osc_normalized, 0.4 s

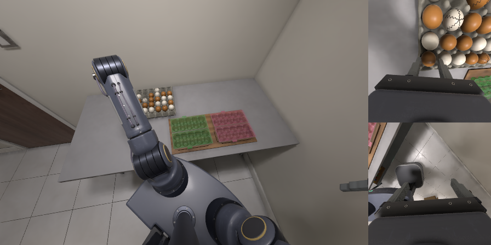R 326 -396 1156, 0 0 -100, 0 -100 0, 110. L 281 635 866, 15 -16 -97, 68 -70 22, 43. Base. Head 35 58. Camera 28 41 1567, 43 30 -85, 57 -82 0

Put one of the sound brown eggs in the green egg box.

[0.000, 0.000, 0.000, 0.000, 0.000, 0.000, -1.00, 0.002, 0.000, -0.032, 0.000, 0.000, 0.000, 0.21, 0.000, 0.000, 0.000, 0.000, 0.000]
